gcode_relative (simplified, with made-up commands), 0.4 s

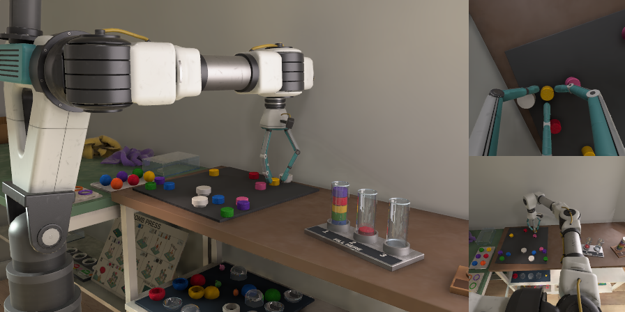R 695 34 30, 0 0 -100, -70 72 0, 39, tips 0 -26 199, 22 13 199, -22 13 199. Base. Camera -293 -916 388, 64 73 -21, 75 -66 0

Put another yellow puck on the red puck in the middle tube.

G91 G1 X0.7 Y0.2 Z-1.6 A0.0 B0.0 C0.0 S24.4
M100 (thumb) 0.0 3.2 -0.5
M100 (index) -3.0 -2.1 0.0
M100 (middle) 3.0 -2.1 0.0
